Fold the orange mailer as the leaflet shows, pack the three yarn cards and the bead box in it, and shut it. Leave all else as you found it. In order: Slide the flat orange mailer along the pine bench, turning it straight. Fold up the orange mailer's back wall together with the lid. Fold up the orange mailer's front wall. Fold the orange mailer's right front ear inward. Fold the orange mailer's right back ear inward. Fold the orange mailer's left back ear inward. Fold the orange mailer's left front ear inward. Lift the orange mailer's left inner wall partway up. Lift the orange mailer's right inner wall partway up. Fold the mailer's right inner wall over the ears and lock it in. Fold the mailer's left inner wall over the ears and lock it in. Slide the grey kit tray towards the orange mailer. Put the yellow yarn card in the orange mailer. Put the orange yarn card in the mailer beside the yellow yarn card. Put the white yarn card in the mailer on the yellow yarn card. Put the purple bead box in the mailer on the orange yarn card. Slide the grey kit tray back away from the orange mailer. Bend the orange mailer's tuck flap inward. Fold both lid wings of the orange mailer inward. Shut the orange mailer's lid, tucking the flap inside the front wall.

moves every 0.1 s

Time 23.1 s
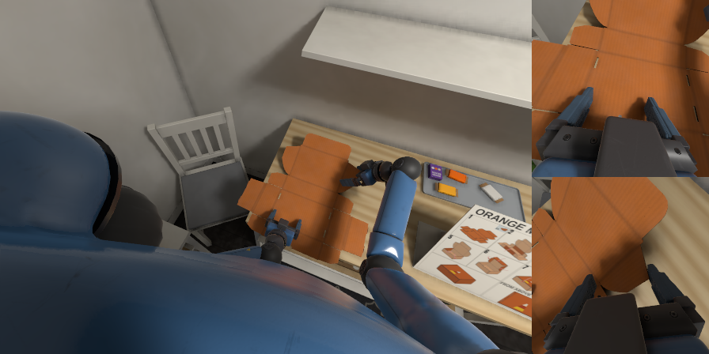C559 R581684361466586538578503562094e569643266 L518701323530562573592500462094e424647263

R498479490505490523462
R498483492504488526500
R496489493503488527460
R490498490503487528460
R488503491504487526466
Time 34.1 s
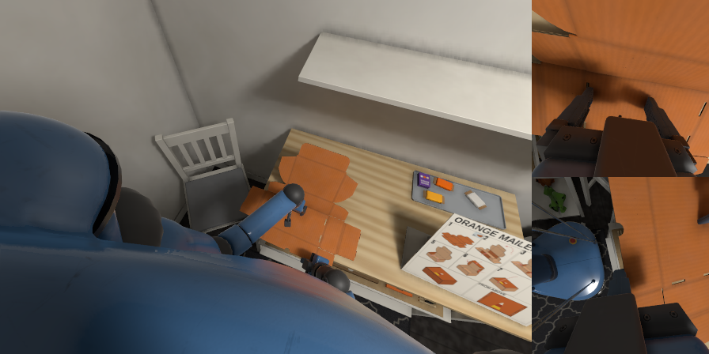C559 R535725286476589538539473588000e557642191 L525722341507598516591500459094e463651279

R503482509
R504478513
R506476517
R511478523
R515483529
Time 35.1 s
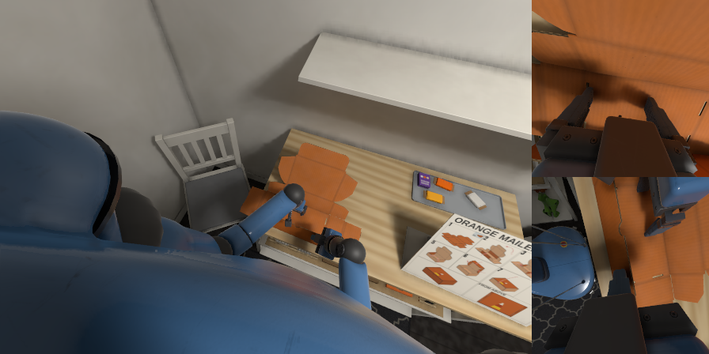C559 R545711307476589538539474588000e550648207 L525722341507598516592500461093e463651279

R508509517
R501500502
R494492488
R490493478
R489500471499500502500
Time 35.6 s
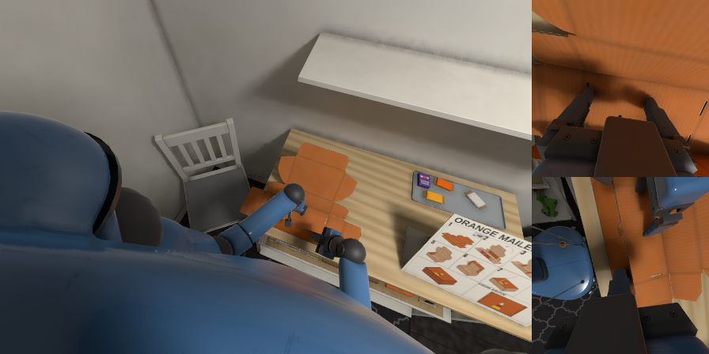C559 R544710304476589538539473588000e550647204 L525722341507598516592500461093e463651279

R496511462493500510500
R503520455488500519500
R509521458485499523500
R516517470484499524500
R523514481485499525500
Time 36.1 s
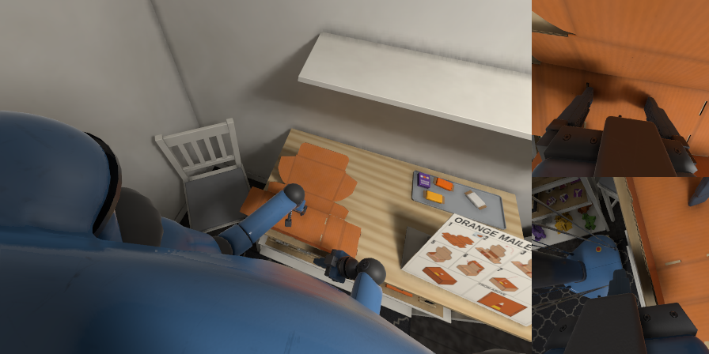C559 R546717284451585522542501591000e538647207 L525722341507598516592500461093e463651279

R519509490489499518500
R510504497
hold
hold
R514501509499498500500
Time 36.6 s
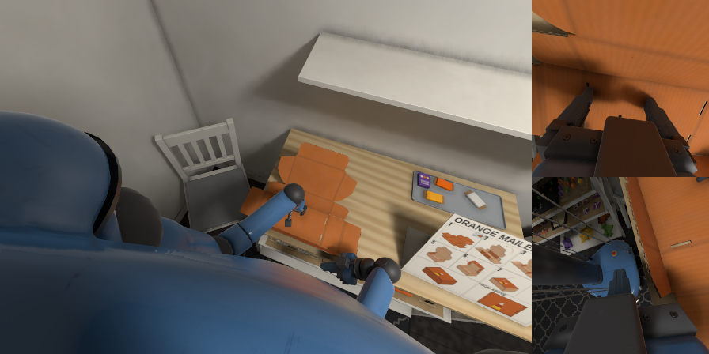C559 R552719280435575512540520590000e541650217 L525722341507598516592500461093e463651279

R528500519499497500500
R532494530503498498500
R526488537507499496500
R514488542511500493500
R503493543512500492500
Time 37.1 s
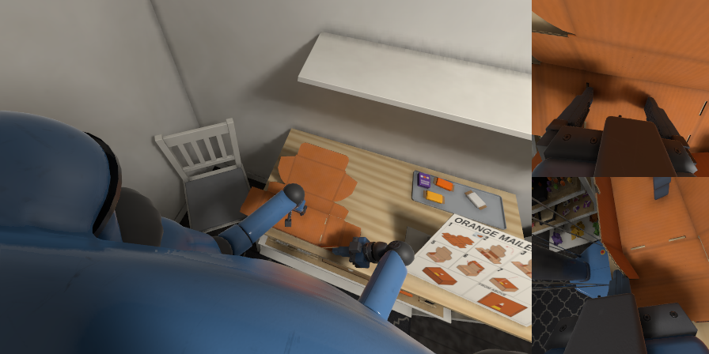C559 R564715294437577515537512592000e550651227 L525722341507598516592500461093e462651279

R490498539507500493500
R481499534502501495500
R473500524500501496500
R468501513499500497500
R467505502
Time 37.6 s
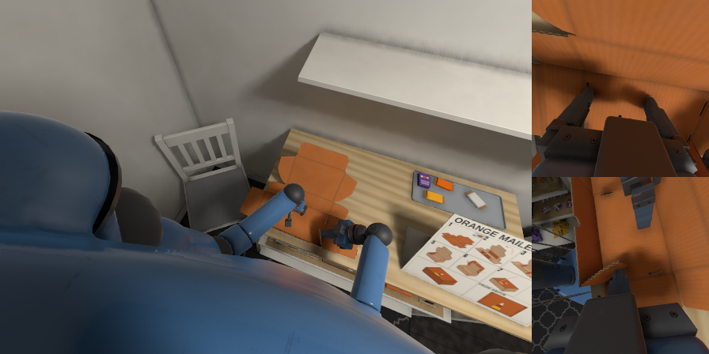C559 R552713310447582521538501593000e551651227 L525722341507598516592500461093e462651279

R470507496
R477508492
R488506494
R510500504
R531494512
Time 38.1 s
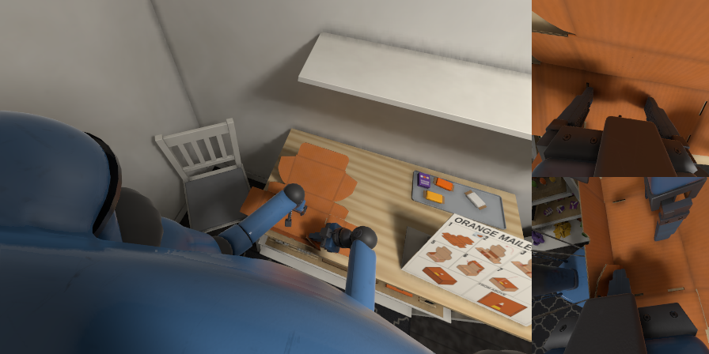C559 R543715308447582521538501593000e550651223 L525722341507598516592500461093e463651279

R542495504501500502500
R544498490502500503500
R543499480506500504500
R541499480510500504500
R539501499510499503500
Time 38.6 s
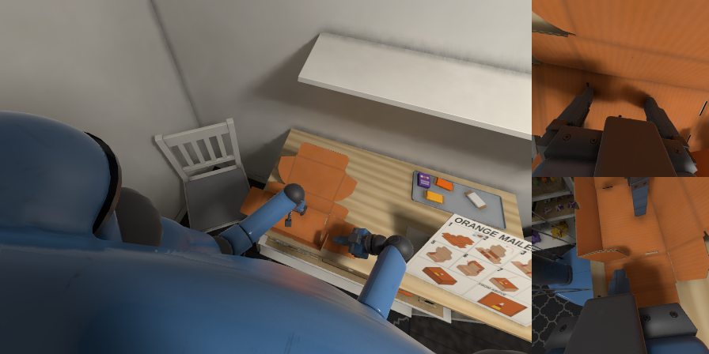C559 R568712303442576529538494592000e550652228 L525722341507598516592500461093e463651279

R537504523509499502500
R535506539507499501500
R532506545505499501500
R529505546504500501500
R527505546504500501500
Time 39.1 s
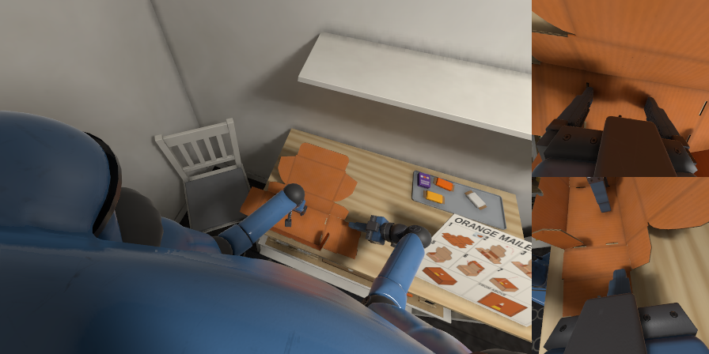C559 R584713320439570537537484592000e568649246 L525722341507598516592500461093e462651279

R520508548504500501500
R510510549503500501500
R496511544502500501500
R485511535501500501500
R481510512
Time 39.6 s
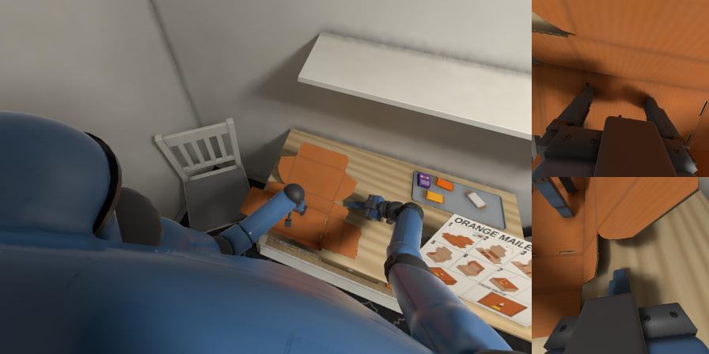C559 R587717346437566541537480591000e583638269 L525722341507598516592500461093e462650279

R484506490
R487499472
R490492463501500499500
R484491464503501496500
R475491469505502492500
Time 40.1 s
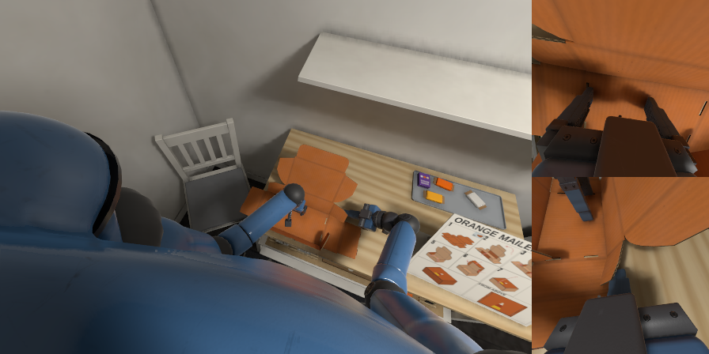C559 R580715332439567543537476590000e568648250 L525722341507598516592500461093e462651279

R466493480506503487500
R461496491505504482500
R462499503504505482500
R466502515502506485500
R473506524501504490500
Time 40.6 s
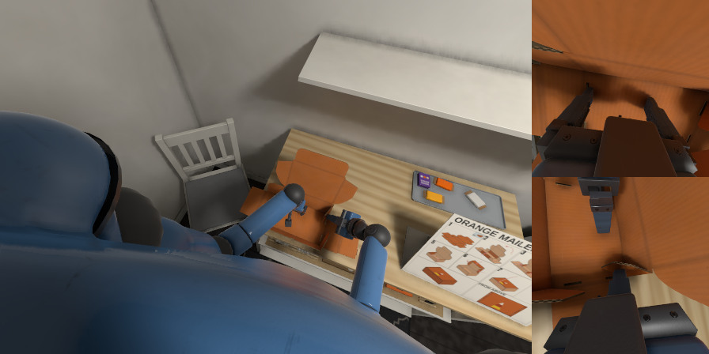C559 R561712329465577553535458584000e551651227 L525722341507598516592500461093e463651279

R480511528
R489512524
R496510517
R503501499
R510491478
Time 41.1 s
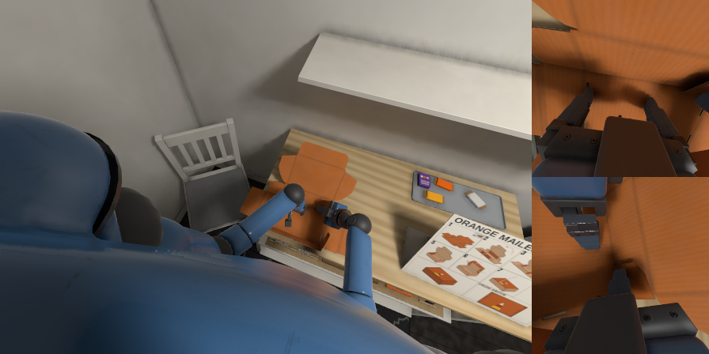C559 R555715337468578554534457583000e553652231 L525722341507598516592500461093e463650279

R523491470499498506500
R537495474498495514500
R541498484498494517500
R538500492497495516500
R525501497498496510500
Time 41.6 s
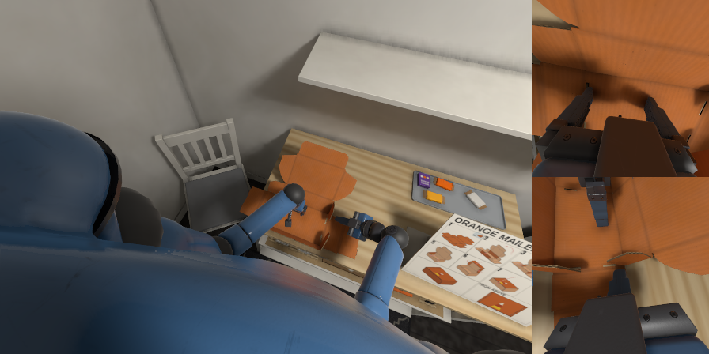C559 R571711326451572549536465587000e556651236 L525722341507598516592500461093e463651279

R510501499499498504500
hold
R500502501
hold
R501502502500500500530 L498512499
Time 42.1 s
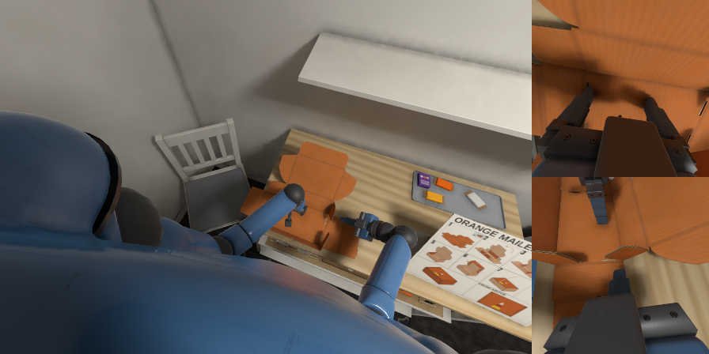C559 R575711325445569547536469588000e559651238 L525722341507598516592500461093e463650279

R502490500 L496500498
R504474496499500499540 L494482497500501500500
R495467491492502494540 L493460499
R481469485483504488540 L491448498500500499460
R467477487479505484540 L485453500502509497460
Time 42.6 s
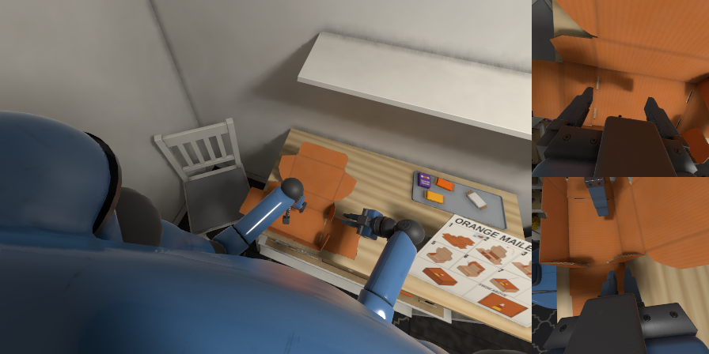C559 R572698320453579539536477590023e554651232 L521707339507598516592500460094e458651275

R457488495479505484540 L478466504506522495460
R451497505482503488540 L476481508508529493500
R450503513486502491540 L476493510508532493500
R453514516489501494528 L477499511508533493460
R458526515491500496500 L478501510509533493460
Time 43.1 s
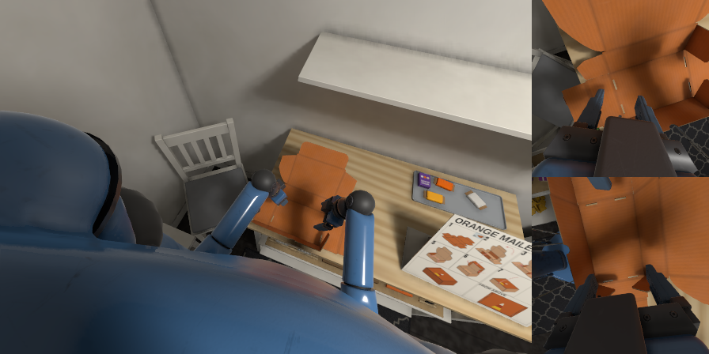C559 R550695322475596515538495592088e553651236 L511697342526595519564498423057e450651265

R470539511495500498500 L478501509509533492460
R482547506 L478501509509533492460
R490545503500500501500 L478501509509533493460
R495536503 L478502509509533493460
R497522502 L479504513508533492500
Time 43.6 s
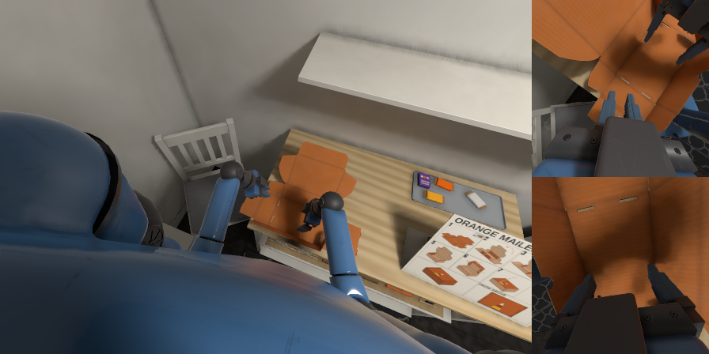C559 R537716326478597509538500592094e552651242 L498696348550586510507507401020e451651265

R499510501500500500500 L480507516508533492500
L487514525506527490500
L496523535502518489500
L503526537499511490500
L507524533498505492500
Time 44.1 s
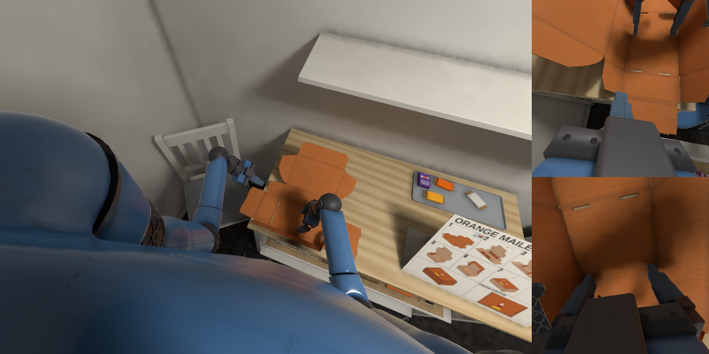C559 R537720327478597509538500592094e552651243 L492704361566575491464520409000e452649291

L508523530498502494500
R500501499 L515522525498501495500
L524520520498500496500
L529519516499500498500
L530516511499500499500
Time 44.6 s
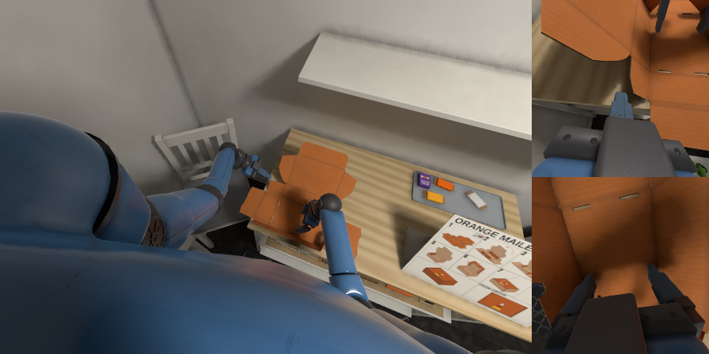C559 R537720326478597509538500592094e552651242 L500715376574566485463521410000e455639315

L527512505
L516507502
hold
hold
L499502499
